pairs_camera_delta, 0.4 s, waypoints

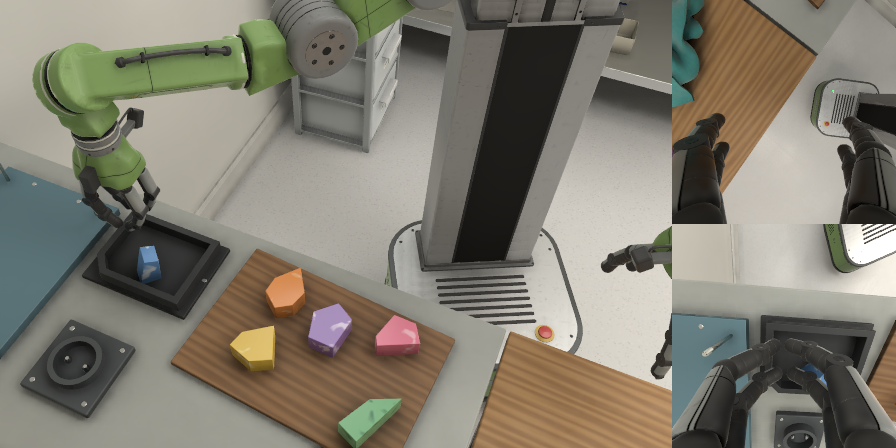R -309 -17 1006, 1 61 79, 95 24 -20, 3, tips 18 -10 147, 18 8 146, -18 11 146, -18 -10 147. L 384 110 834, -16 62 77, -16 -78 60, 126, tips 18 74 147, 18 -74 147, -18 -74 147, -18 74 147. Base. Camera 852, 0 -62 -79

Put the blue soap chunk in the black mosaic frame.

R: position x=+2 y=-2 z=-8 rotation rx=+0.1 ry=-1.3 rz=-0.8 grip=+30 thumb thumb_x=+0 thumb_y=-16 thumb_z=+0 index index_x=+0 index_y=+18 index_z=+0 middle middle_x=+0 middle_y=+16 middle_z=+0 ring ring_x=+0 ring_y=-17 ring_z=+0 | L: position x=+1 y=+0 z=+0 rotation rx=-0.1 ry=-0.1 rz=+0.0 | base forward=+0 left=+0 turn_left=+0.0
